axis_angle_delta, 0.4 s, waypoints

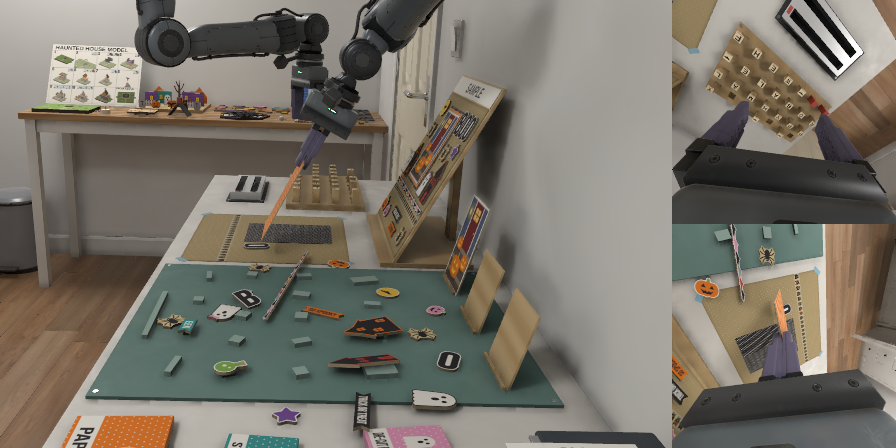R 206 -123 972, -40 22 -89, -77 44 46, 0. L 430 259 993, 0 0 -100, 0 100 0, 94. Base. Camera -387 -1173 1214, 52 81 -29, 85 -53 4

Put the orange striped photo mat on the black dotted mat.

right position: 3.1 9.2 -3.8; rotation: 0.55 0.83 0.03 4.9; gripper: 0.0
left position: 0.0 0.0 0.0; rotation: -1.00 0.10 0.00 0.1
base: 0.0 0.0 0.0
